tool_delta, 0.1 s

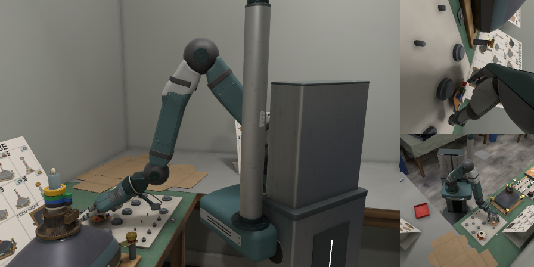R -314 448 911, -53 65 55, -73 -1 -69, 59, tips 15 -4 124, 15 97 126, 7 43 74. Base. Camera 473, 0 21 98, 100 0 0

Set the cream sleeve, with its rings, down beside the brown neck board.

R496500496500500500499t500500500i500499500m500500500 B500500500
